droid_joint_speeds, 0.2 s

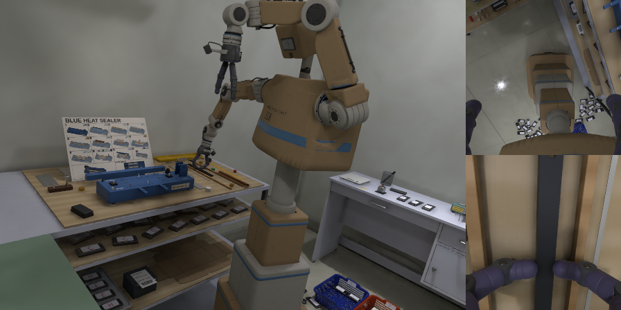R joints 62 81 -146 66 6 23 77, 160 -661 9, 20 8 -98, 91 37 21, 14, tips 0 -14 129, 0 17 130. L joints 158 -8 -129 80 -50 74 -89, 341 59 524, 0 0 -100, 0 -100 0, 126, tips 0 75 146, 0 -74 147. Torso joints 655. Base. Camera 722 1052 600, -39 -88 -25, -92 37 15

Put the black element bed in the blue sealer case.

[0.01, 0.01, 0.00, 0.01, -0.01, 0.00, -0.01, 1.00, 0.000, 0.000, 0.000, 0.000, -0.007, 0.000, 0.00, 0.00, 0.00, 0.01, 0.00, 0.00, 0.00, 0.00, 0.000, 0.000, 0.000, 0.000, 0.000, 0.000, 0.000, 0.000, 0.000, 0.00]
